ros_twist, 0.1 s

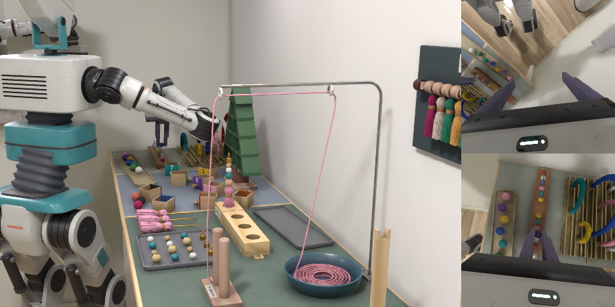R 452 -192 86, 36 25 -90, 56 -83 0, 17. L 420 180 289, 0 0 -100, 0 100 0, 128. Base. Camera -1427 -1182 548, 91 34 -23, 35 -94 0

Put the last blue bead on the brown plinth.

right_twist: {linear: {x: 0.006, y: 0.016, z: -0.008}, angular: {x: 0.01, y: -0.04, z: 0.08}}
right_gripper: {position: 0.011}
left_twist: {linear: {x: 0.000, y: 0.000, z: 0.000}, angular: {x: 0.00, y: 0.00, z: 0.00}}
left_gripper: {position: 0.128}
cmd_vel: {linear: {x: 0.000, y: 0.000}, angular: {z: 0.00}}
